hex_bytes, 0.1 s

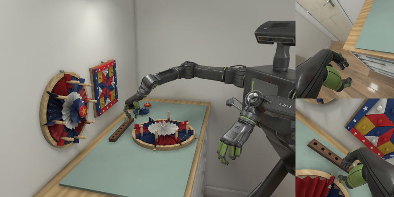R -101 551 1338, 0 100 0, -96 0 27, 22, tips 15 28 125, 24 65 125, 6 65 125, -10 40 66, -22 39 59. L 273 503 801, -1 100 -1, 84 1 54, 30, tips 15 -24 124, 24 -69 126, 6 -69 125, -10 -40 66, -22 -39 59. Base. Camera 1511, -1 32 95, 100 3 0

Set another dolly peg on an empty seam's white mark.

73E8E582D80E7FE82BC57800800800800800800800800800800800800800800800800800800800800800AF4800800800800800800800800800800800800800800800800800800
